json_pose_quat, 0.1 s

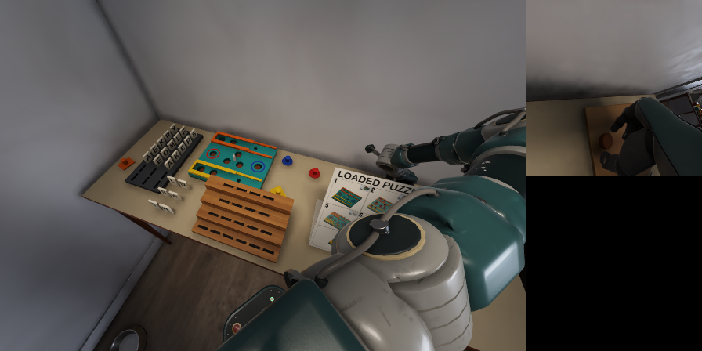R 148 -707 33, -25 5 -97, -22 -98 0, 20, tips 15 22 125, 15 71 126, 6 44 74, -10 40 66, -21 39 59. Base. Head -34 54. Camera 111 -48 690, 48 -33 -82, -57 -82 0
{"arm": {"position": [0.148, -0.707, 0.033], "rotation": [0.012, -0.985, 0.110, 0.130], "gripper": 0.020, "thumb": [0.015, 0.022, 0.125], "index": [0.015, 0.071, 0.126], "middle": [0.006, 0.044, 0.074], "ring": [-0.010, 0.040, 0.066], "little": [-0.021, 0.039, 0.059]}, "base": [0.000, 0.000, 0.000], "head": [-0.602, 0.951]}

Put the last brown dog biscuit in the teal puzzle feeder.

{"arm": {"position": [0.148, -0.707, 0.025], "rotation": [0.011, -0.985, 0.110, 0.129], "thumb": [0.015, 0.023, 0.125], "little": [-0.022, 0.040, 0.059]}, "head": [-0.600, 0.951]}
